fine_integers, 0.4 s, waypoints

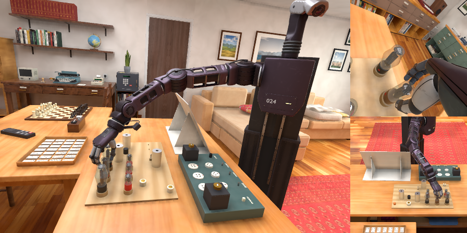R 574 -523 892, 0 0 -100, 98 -19 0, 38, tips 12 14 104, 20 65 105, 5 65 105, -8 33 55, -17 33 50. Base. Camera 1006 -31 1259, -85 -44 -28, -48 87 8
57406,-52330,89212,24248,19951,63,3804,1233,1412,10435,2039,6454,10490,482,6498,10526,-799,3338,5523,-1744,3255,5006,0,0,0

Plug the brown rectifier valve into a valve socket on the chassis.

57448,-52306,88542,24251,19998,125,2464,1235,1998,10433,2037,5766,10488,480,5699,10524,-801,3342,5519,-1724,3254,5022,-3,-3,-1
